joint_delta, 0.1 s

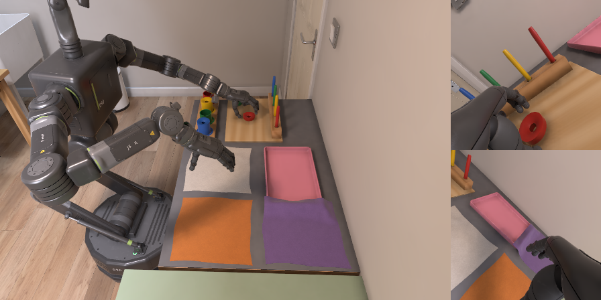R joints 99 61 -86 106 76 -66 33, 531 -262 212, 0 0 -100, 97 26 0, 96, tips 15 -12 123, 21 106 124, 4 106 125, -13 107 122, -28 104 102. L joints 42 45 -48 101 12 -59 57, 596 263 40, 33 3 -94, -94 -9 -33, 64, tips 15 -7 125, 23 -87 126, 7 -86 125, -10 -40 66, -21 -39 60. Torso joints 252. Base. Camera 696 -934 891, -13 73 -67, 99 14 -4

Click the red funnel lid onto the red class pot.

Rt500500500i500500500m500500500r500500500l500500500 L507504498502523491486506t500503500i500497500m500497500r500500499l500500500 B500500500
